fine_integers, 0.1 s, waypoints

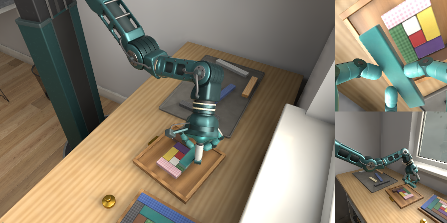R 577 -322 848, 2 -2 -100, -15 99 -2, 33, tips 0 -23 136, 24 14 137, -20 11 136. Base. Camera 634 -785 1473, -23 67 -70, 95 32 0
57733,-32195,84832,-2320,31129,-318,3298,0,-2337,13578,2447,1413,13692,-1970,1137,13566,0,0,0

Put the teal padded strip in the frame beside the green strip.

57991,-33234,84216,-2212,31750,266,1907,0,-2252,13510,1891,1109,13456,-1705,986,13421,-2,0,-2
